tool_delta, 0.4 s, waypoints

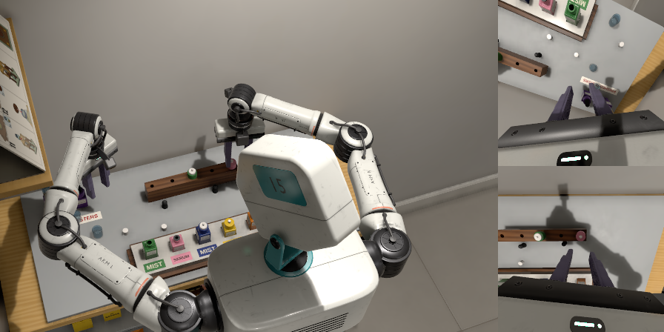R 71 1589 1198, 1 100 -1, 98 0 20, 41. L -300 1568 1075, 0 100 0, -64 0 -77, 41. Base. Camera 1728, 5 80 60, 100 -7 0

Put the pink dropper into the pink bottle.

R536494518500501464500 L500500500500500500500 B500500500
